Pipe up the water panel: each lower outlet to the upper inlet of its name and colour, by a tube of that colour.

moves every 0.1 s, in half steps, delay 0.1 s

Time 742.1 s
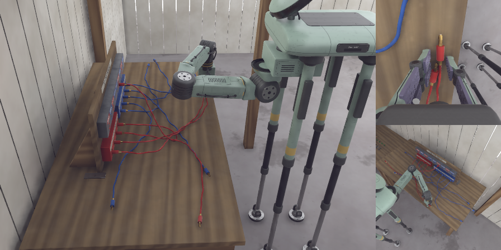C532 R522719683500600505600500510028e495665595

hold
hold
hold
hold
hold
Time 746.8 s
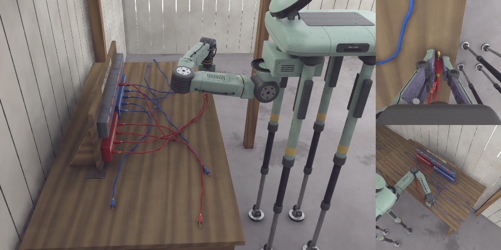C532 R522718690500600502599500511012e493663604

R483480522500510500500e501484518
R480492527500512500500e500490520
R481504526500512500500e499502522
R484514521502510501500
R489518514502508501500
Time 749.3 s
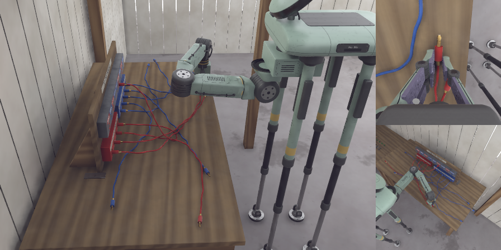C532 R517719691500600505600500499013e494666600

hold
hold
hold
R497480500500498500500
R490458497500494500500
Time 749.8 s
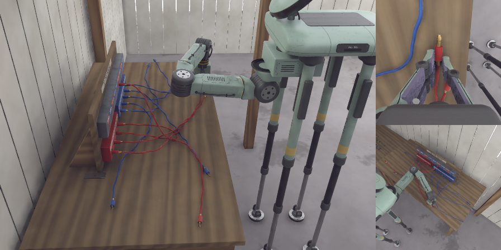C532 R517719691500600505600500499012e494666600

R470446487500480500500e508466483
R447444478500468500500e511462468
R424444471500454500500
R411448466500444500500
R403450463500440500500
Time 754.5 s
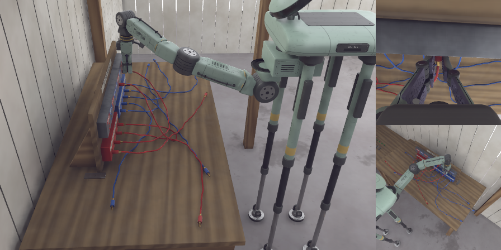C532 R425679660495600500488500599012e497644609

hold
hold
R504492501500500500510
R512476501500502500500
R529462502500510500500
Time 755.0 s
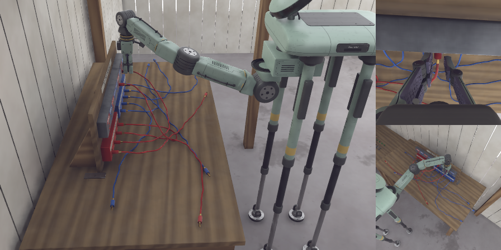C532 R427677660496600499488500599023e498643609

R548460506500522500500e514472468
R564466508500534500500
R576476509500546500500
R584488511501554498500
R589502511501556498500e511502446
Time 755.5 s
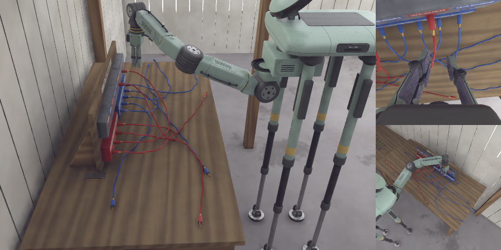C532 R442669662495600501518500598030e501639597

R592518511501558498500e509508447
R592532511500558500500e504520451
R590544513500558497500e499530457
R590552513500560497500e497536463
R590554513501560498500e497540468
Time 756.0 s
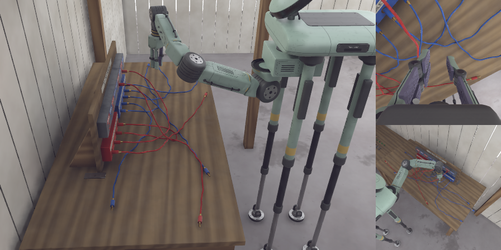C532 R466676666496600503565501576030e503644584

R590554513501558498500e496540475
R593556512500560497500e496534482
R592556514500560497500e503512482
R590554513501560498500e502510487
R590554513501558498500e495524494
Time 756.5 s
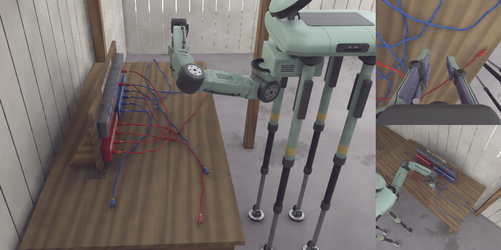C532 R490690669498600504595501532030e503650579

R590556513501558498500e489534504
R589556511501556498500e487538510
R580552510500548497500e486534515
R570548510500536497500
R554544508500524500500
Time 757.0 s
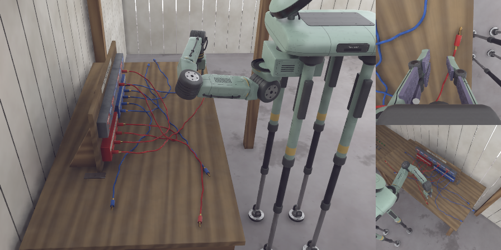C532 R512703672501600505599500486030e500657580

R541538505
R524526505501504498500
hold
R503502500
hold
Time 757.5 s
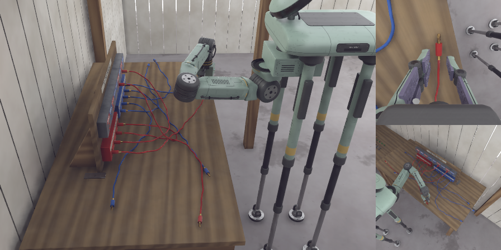C532 R521712673501600505597500475030e498662583

hold
R500510500500498500492
R501522498
R502526497
R502524497
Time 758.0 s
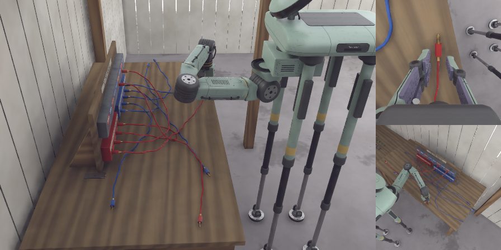C532 R521715673501600505597500476023e498664582

R500520500
R500516500
hold
R500502500
hold
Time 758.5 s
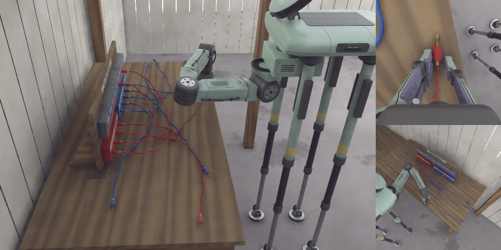C532 R521719673501600505597500476022e498666582

R500500500500500500478
hold
hold
hold
hold
hold
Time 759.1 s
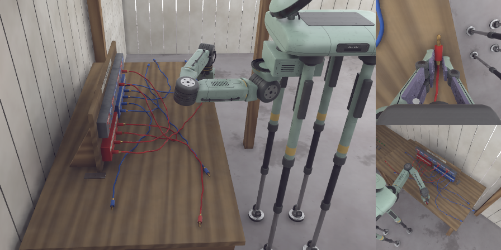C532 R522719673501600505597500476013e498666582

hold
hold
hold
hold
hold
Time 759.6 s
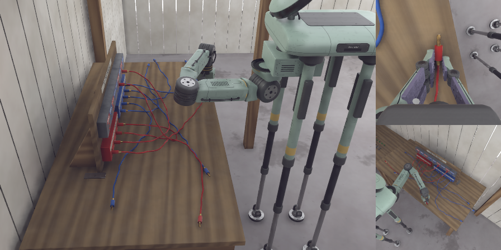C532 R522719673501600505597500476012e498666582

hold
R497482498e504482498
R492462494500498500500
R479448482500492500500
R461444469500484500500
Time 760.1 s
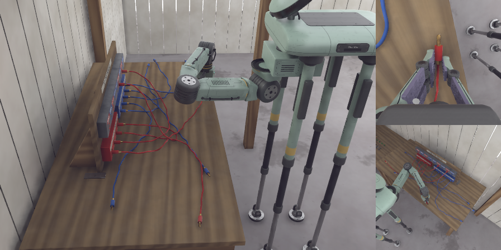C532 R521715672501600505597500476012e499663581

R443444453500476500500
R429444442498472499500
R420444433498468499500e538478439
R415444429499466502500e543468442
R415444429499466502500e551446445
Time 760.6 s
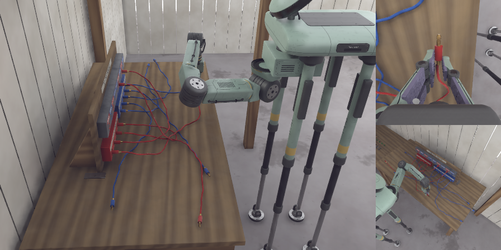C532 R502698657501600506600499502012e509656564

R417444431499466502500e547448457
R416444432499466502500e536462472
R416446432499466502500e527474480
R417446428500464500500e521480486
R417446423499462502500e521476488
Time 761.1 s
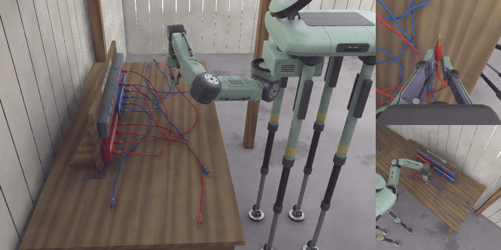C532 R482684640499600506595499530012e517648557

R423456415499456502500e522478487
R433468410499448502500e525480484
R445478407499444502500e528486479
R457488411499444502500e530486480
R461494409497442500500e529486482
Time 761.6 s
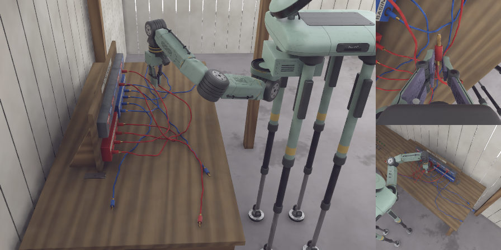C532 R462673614496600504570499572012e526642551

R463494410498442499500e525490484
R464496408500440500500e521492486
R464500411499444502500e518494489
R462502414499446502500e512494494
R459504417499446502500e503496500
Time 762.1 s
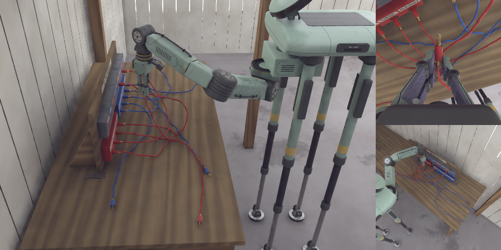C532 R452672590495600502523499597012e531640548

R455514429499456502500e492502504
R454524448497470500500
R457530471498482499500
R466528489
R478518499
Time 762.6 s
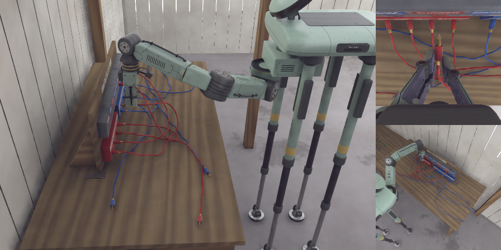C532 R442676575496600500493500600012e527642550

hold
hold
hold
hold
R493500502500496500500
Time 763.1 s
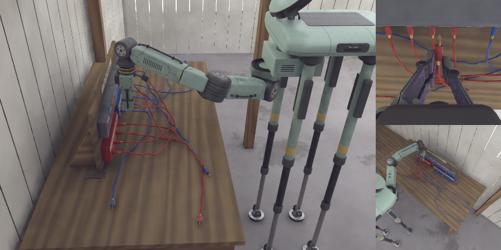C532 R439679575495600500493500600012e525643551

R486498502500494500500
R482500501
R483500500499498502500
R483500500
R481500498500498503500
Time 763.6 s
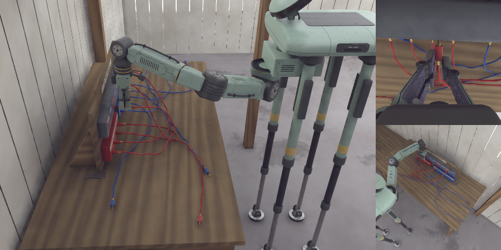C532 R435679575495600499489500599012e522644554

R480500500500498503500
R478500499499498504500
R478500499498500506500
R477500498500500507500
R476500499
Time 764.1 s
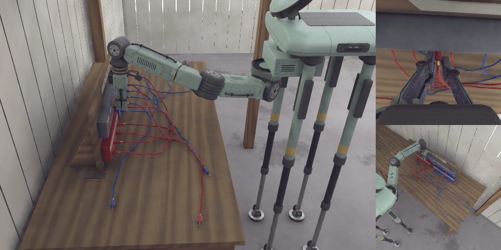C532 R432679575495600499489500599012e520644556

R477500498
hold
hold
R488500499499500504500e506492499
R496500499500500503500
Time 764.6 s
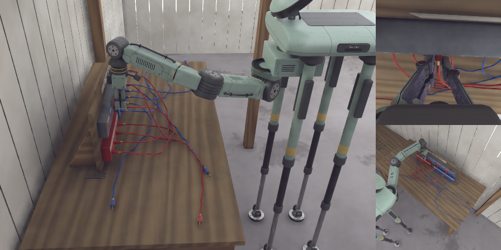C532 R432679575495600499489500599012e519645557

R501498498500500500500
R506498499
hold
hold
R506498499500500497510
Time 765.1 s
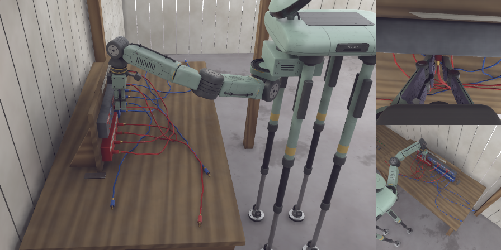C532 R432679575495600499489500599012e519643556

R506498499500500497508
hold
hold
R502498501500498500509
R507484500
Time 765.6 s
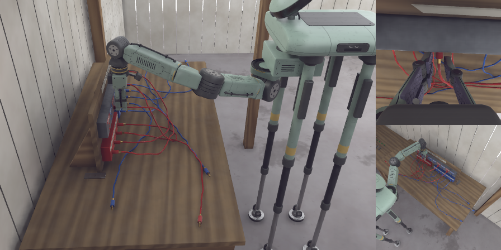C532 R433678575496600499488500599021e520643556

R514468495500496500500
R523464480500484500500
R527470460500470500500
R530480443500458500500e534482478
R529492434500452500500e536486475
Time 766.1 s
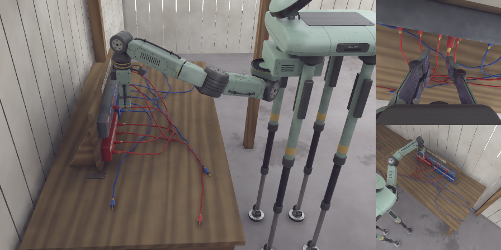C532 R438671569496600499473500596030e523640554

R528498429500446500500e535492473
R526502425500444500500e531496476
R523510425500444500500e527500478
R520520423500442500500e524506478
R510540423500444500500e514516481
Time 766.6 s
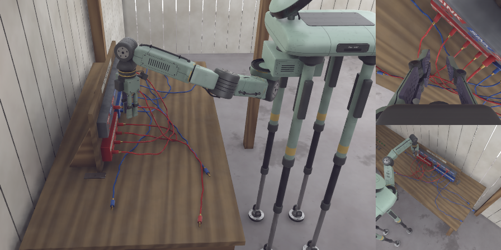C532 R445672550497600497429500571030e532638548

R501560421500444500500e506526482
R493576422500444500500e498536483
R489586424500446500500e490542487
R487590428497448500500e486542492
R486584432497452500500
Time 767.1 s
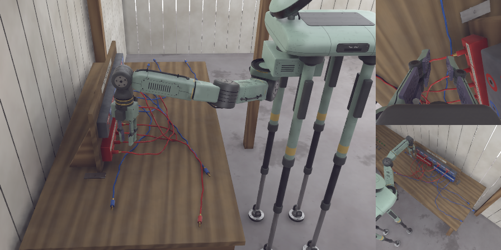C532 R444693527499600496402500521030e532648543

R487572440497458500500
R490562450499462502500
R491548461499472502500
R494534471500480500500
R496518485500488500500
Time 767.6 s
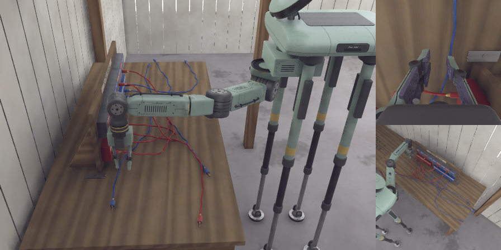C532 R442708514501600496401501490030e527657544

R498506496
hold
hold
B500502500
B501508500
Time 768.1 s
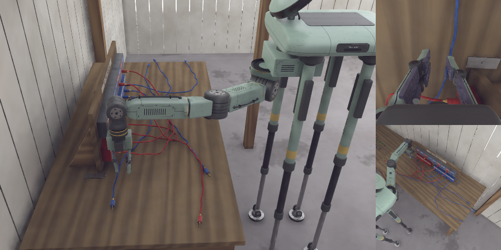C532 R441709514501600495401500488030e526658544

B503517500
B505525499
B506531499
B507536499
B507538499
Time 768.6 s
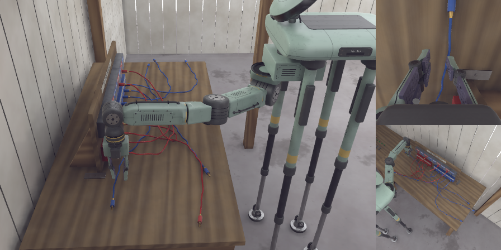C532 R440709500501600495401500488030e525658531

B506536499
B505531499
B505526500
B503518500
B502509500
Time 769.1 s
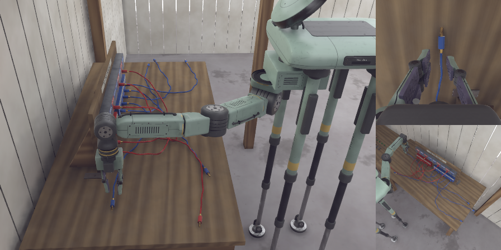C532 R438709485501600495401500489030e523658517

hold
hold
hold
hold
hold
R500502500500500500492
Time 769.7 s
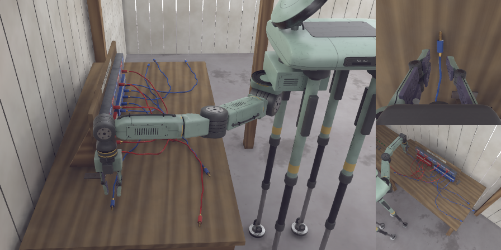C532 R438709484501600495401500489030e523658515

R498514499
R495528496
R496538495
R498538496
R500530497
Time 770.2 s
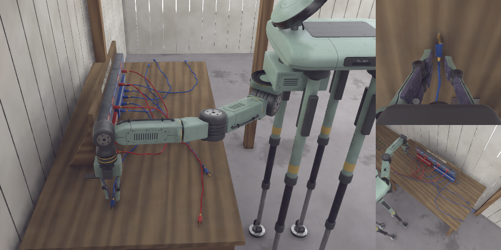C532 R437715484501600495401500489022e522661515

R498522499
R500510500
hold
hold
R500500500499500502478
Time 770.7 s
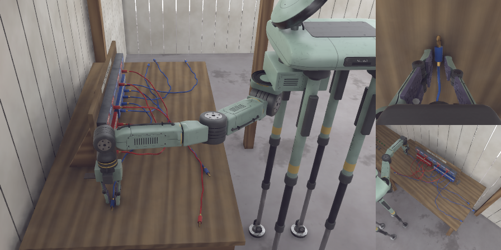C532 R437719484501600495401500489022e522663514

hold
hold
hold
hold
hold
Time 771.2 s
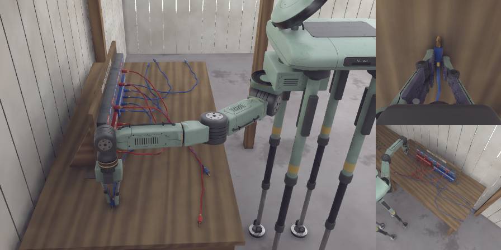C532 R437719484500600495401500489013e523663513

hold
hold
hold
hold
R500480503
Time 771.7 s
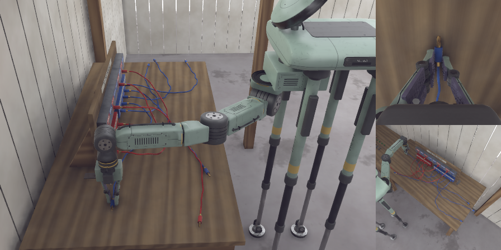C532 R437719484500600495401500489012e523663513

R504458508500504500500
R514440521500512500500e519460492
R527434535501520498500
R539426554501528498500
R550418570501536498500
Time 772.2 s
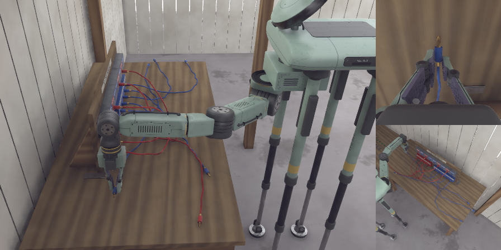C532 R441706489500600494400500499012e527656511

R555416576501540498500
R557416580501542498500e555452486
R555418583501544498500e549452494
R551418588501548498500e540456500
R535432593502554497500e521468506
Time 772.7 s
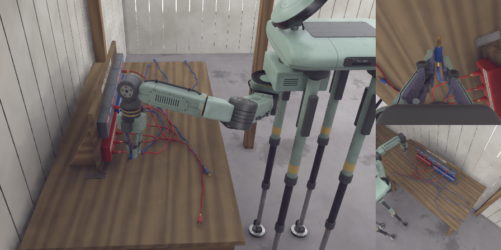C532 R456681513497600494409500541012e545641506

R517448598502560497500e497480510
R496470596502562497500e476492515
R480486590501560498500e461502519
R473494587503560500500e454506521
R471496586502560501500e452506524
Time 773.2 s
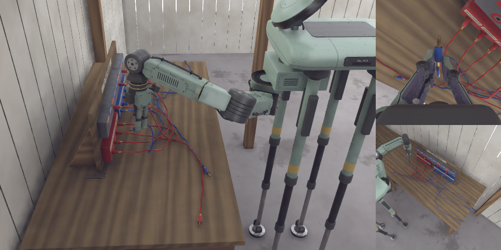C532 R455674538496600497445500583012e539639511

R471496583500558500500e452506527
R469498582500556500500e447508531
R461508569502548501500e447512531
R455520551502538501500e453516530
R457528528500522500500
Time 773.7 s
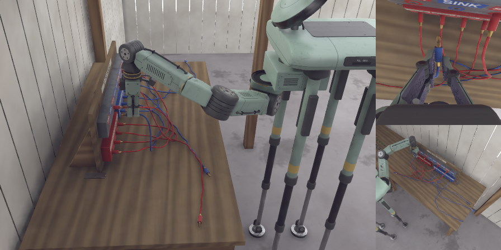C532 R446674556495600499486500599012e528640517

R464528511500508500500
R480518500
hold
R500498500
hold
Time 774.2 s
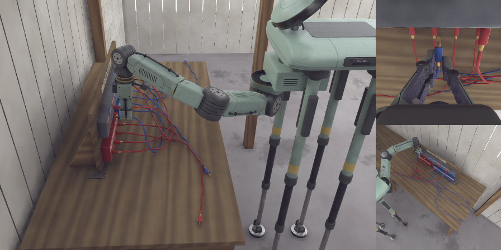C532 R440679558495600500493500600012e522644521

hold
hold
R493500502500498500500
R484500505
R480502503500498500500
R480502500
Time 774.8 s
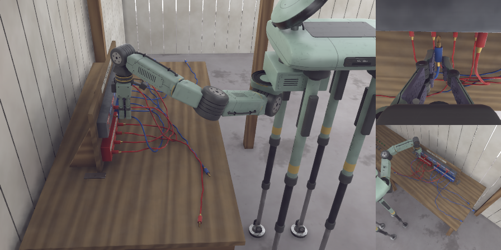C532 R439679558495600500492500600012e520644522

R481500498499498502500
R481500498499496502500
R480500497500498503500
R477500498501498506500
R478500496
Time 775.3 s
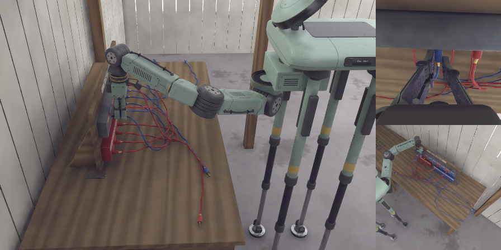C532 R434679558495600499490500600012e517644525

R477500498500498507500
R475502496
R474502498
R480500497
hold
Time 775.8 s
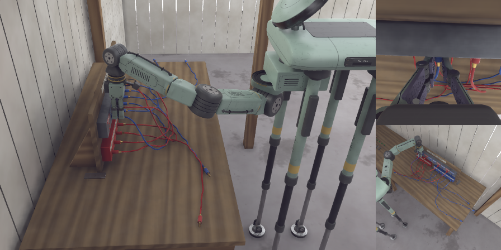C532 R432679558495600500490500599012e515645527

hold
R487500498499500504500
R496500499e505492496
R501500498499500502500e508492496
R506500499500500500500e506496495
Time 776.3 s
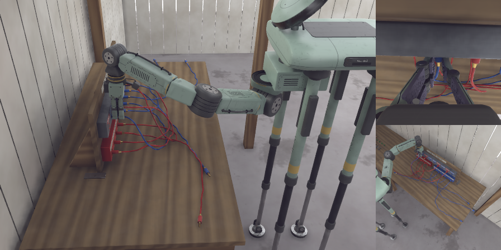C532 R432679558495600499490500599012e515644527

R506500499501500498500
hold
hold
R504500501500500497510
R504500501500500497508
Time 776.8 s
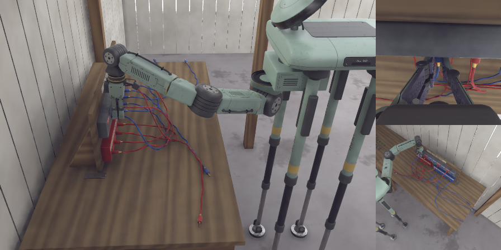C532 R432679558495600500490500600012e516644526

hold
hold
R506490499500500500510
R514474498500498500500
R526468485500492500500
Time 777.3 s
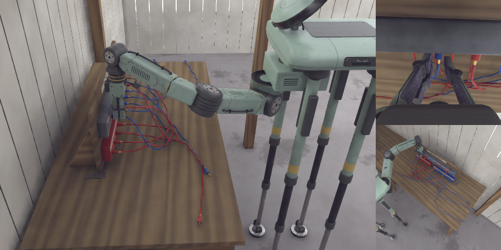C532 R434676558496600499490500599025e517643526

R543472465500484500500
R559486441500474500500e560486450
R569502424500466500500e575492439
R573516415500460500500e585502436
R577526410501458498500e588510439
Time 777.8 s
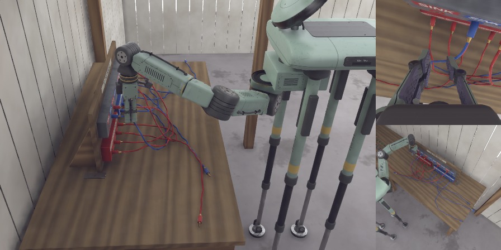C532 R450674542495600498465500594030e534641513

R578530409501458498500e591512445
R577534410501458498500e591514451
R577540410500458500500e592518457
R577542410500458500500e592520464
R576542412501460498500e588518473
